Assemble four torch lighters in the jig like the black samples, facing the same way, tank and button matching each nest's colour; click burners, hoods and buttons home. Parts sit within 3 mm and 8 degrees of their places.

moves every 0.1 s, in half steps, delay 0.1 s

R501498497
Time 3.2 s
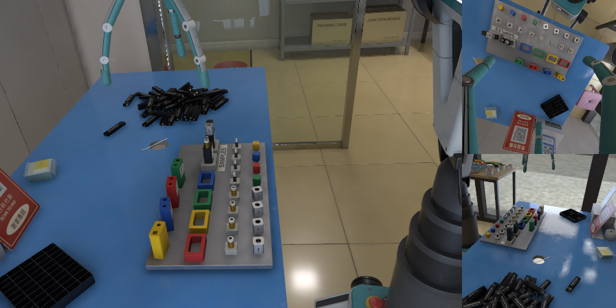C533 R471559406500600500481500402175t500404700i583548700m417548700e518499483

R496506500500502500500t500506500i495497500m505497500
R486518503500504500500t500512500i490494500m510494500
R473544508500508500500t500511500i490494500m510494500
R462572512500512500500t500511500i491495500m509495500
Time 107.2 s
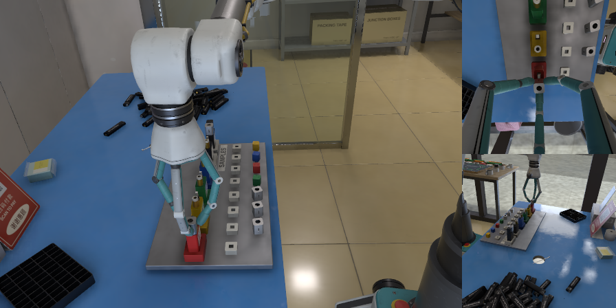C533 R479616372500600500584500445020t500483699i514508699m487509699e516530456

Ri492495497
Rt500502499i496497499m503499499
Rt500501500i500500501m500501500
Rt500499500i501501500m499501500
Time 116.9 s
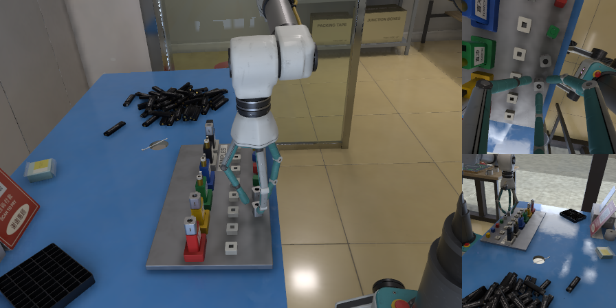C533 R508629399500600500595500468032t500478699i519511700m481511700e530535486

hold
R501502497
Rt500503500i497499500m503498500
Rt500508500i492496500m507496500
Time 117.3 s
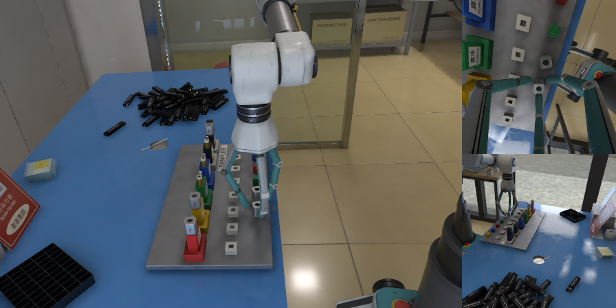C533 R509631399500600499595500468032t500478699i519511700m481511700e531537486

Rt500502499i497498499m503498499
Rt500506498i492495497m508495497
R499494498t500507498i491495497m509495497
R496482500m507496498e501482502
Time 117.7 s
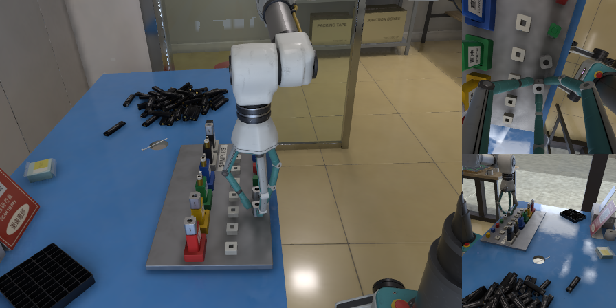C533 R509631399500600499595500468021t500482699i515508699m485508699e530537486

R486466503500502500500t500505499i494496498m505497499
R462448508500508500500t500503499i495496498m504498499
R439434514500516500500
R418426520502522499500
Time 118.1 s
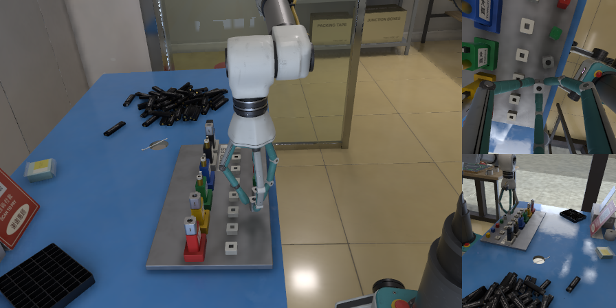C533 R506627400500600499594500467020t500484699i514509699m486508699e530533486

R406422522502526499500
R402426524500526500500
R404432523501524502500
R422454520501518502500
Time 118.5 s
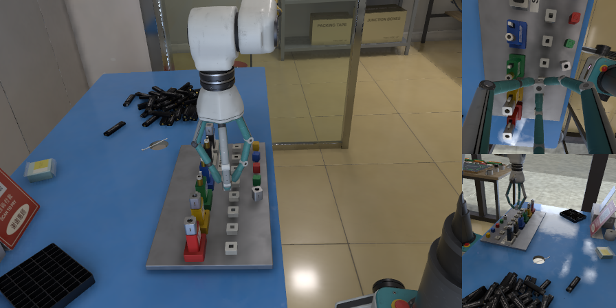C533 R494617403500600500590500457020t500483699i514509699m486508699e530527485

R439476514501512502500e494488489
R465492509i496495498
hold
R496500500
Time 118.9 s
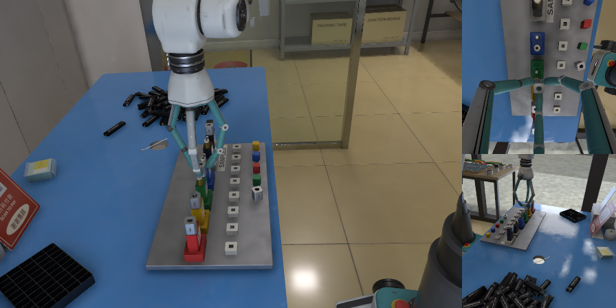C533 R481610406500600500585500448020t500483699i514509699m486508699e529524483

hold
hold
hold
R501502497500504500500
R502508495500506500500
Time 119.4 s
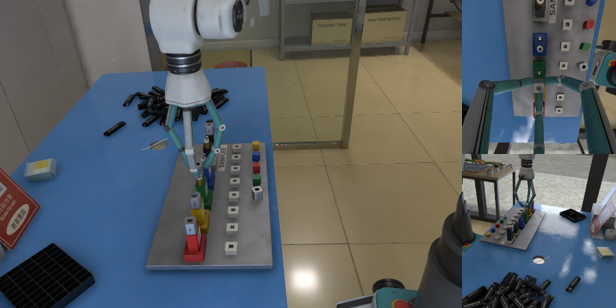C533 R480610407500600500585500447020t500483699i515508699m486508699e529524483

R500514496500506500500
R501520497
R501526497
R504530499
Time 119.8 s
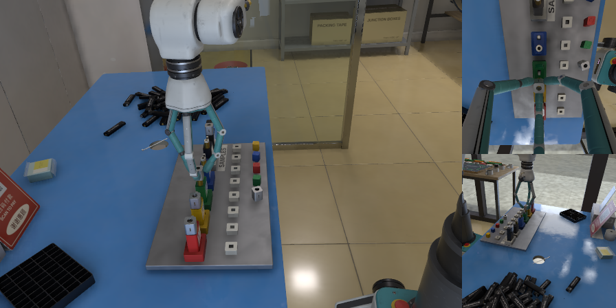C533 R480612406500600500584500445020t500483699i515508699m486508699e529525483

R503522497
Rt500504499i495496498m503497499
hold
R502500499
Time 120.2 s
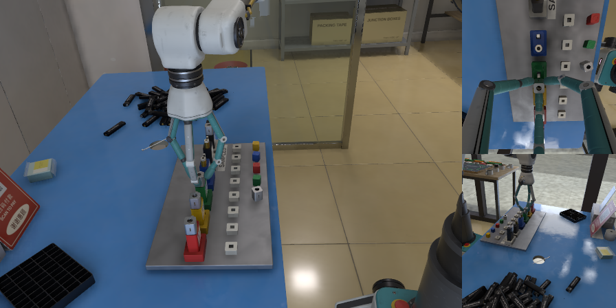C533 R480616406500600500584500445020t500483699i515508699m486508699e529528483

hold
hold
hold
Rt500502499i498498499m502499499
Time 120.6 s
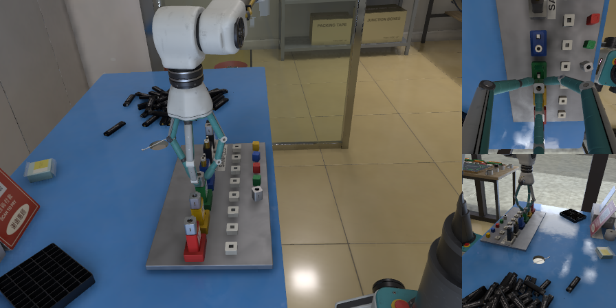C533 R480616406500600500584500445020t500483699i515508699m486507699e529528483

Rt500501500i500500501m501500500
Rt500499500i501500500m499501500
Rt500498500i501501500m498501500
Rt500497500i502501499m497501500
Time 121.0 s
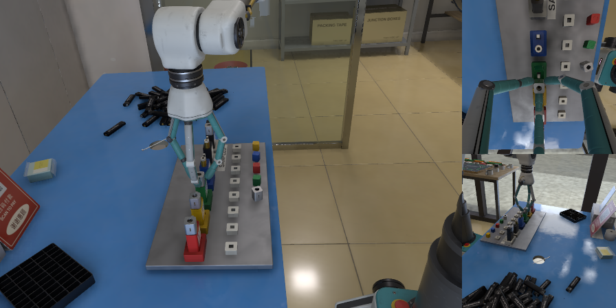C533 R480617406500600500583500445023t500482699i516509699m485508699e529528483

Rt500497500i503501500m497501500
Rm497502500
Ri502501500
R504486499500498500500i501501500
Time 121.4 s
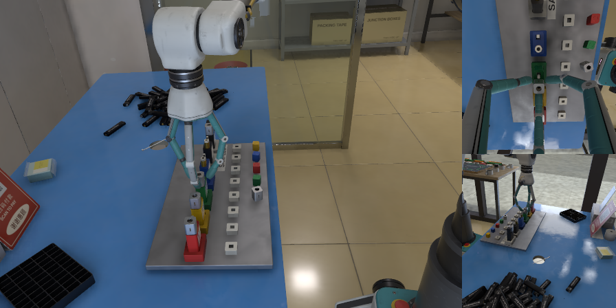C533 R480617406500600500583500445029t500479699i518510699m482510699e529528483

R508466499500494500500t500499500
R524458502500488500500
R549464505500482500500e518480525
R574490511500474500500e527490539
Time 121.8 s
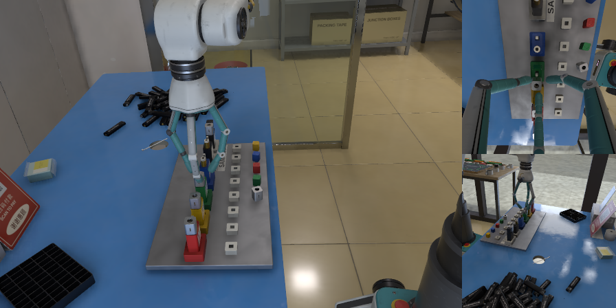C533 R482612407500600500586500448031t500478699i519511699m481511699e529526484

R595520516500466500500e535506547
R607546518502460499500
R609562517502460499500
R595564516500466500500
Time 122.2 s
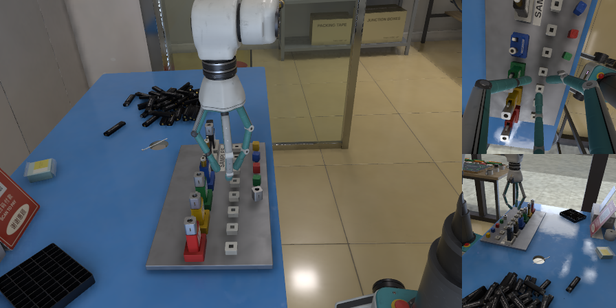C533 R497616410500600500594500465031t500478699i519511699m481511699e534526490

R574558511499474498500
R549542505499484498500
R529524502
R513510500500496500500
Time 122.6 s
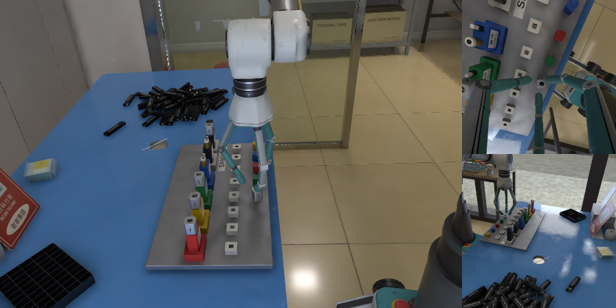C533 R508625411500600500598500479031t500478699i519511699m481511699e538532495

hold
hold
hold
R501510497
R501522497
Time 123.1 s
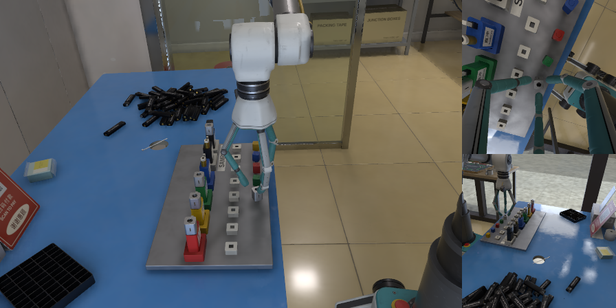C533 R509626412500600500598500480031t500478699i519511699m481511699e539533496

R501528497
R501526497
hold
hold
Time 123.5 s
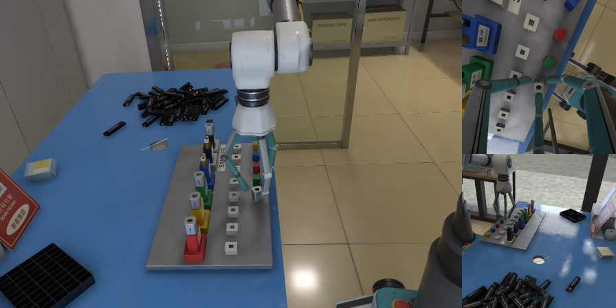C533 R509630412500600500598500480031t500478699i519511699m481511699e538535496

R501502497
Rt500502500i498499500m502499500
Rt500507500i493497500m506497500
Rt500503500i499500500m501500500
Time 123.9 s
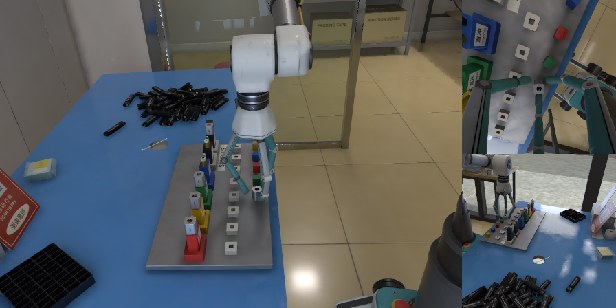C533 R509631411500600500598500480030t500478699i519510699m482510699e538536495

Rt500504499i494497498m506497498
R501494497t500505498i492495497m508495497
R496482500500504500500t500506499m508495498
R487464505500506500500
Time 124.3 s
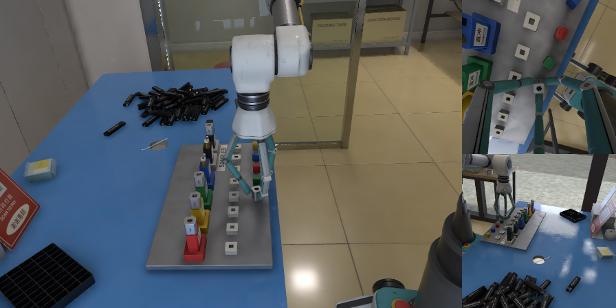C533 R509631411500600500598500480021t500483699i514508698m486508698e538536495

R463446516500514500500t500505499e505464507
R437434526500522500500i493495498m506497498e505456507
R416426533500532500500e503454503
R405422537500538500500e503458501
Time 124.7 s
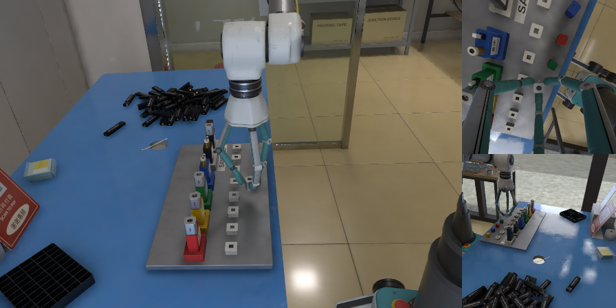C533 R505625413500600499597500475020t500483699i514508699m487507699e539531496

R404424540502538499500e499462496
R408432539503534501500e495468493
R422456531501526502500e492484490
R442478522501518502500e493494492
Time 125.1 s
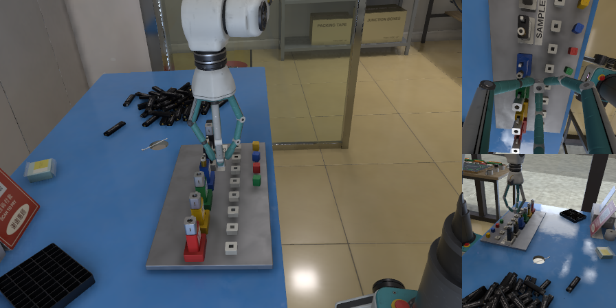C533 R488613420500600500589499454020t500483699i514508699m487507699e539525496

R464492513
R483496506501506502500
hold
hold
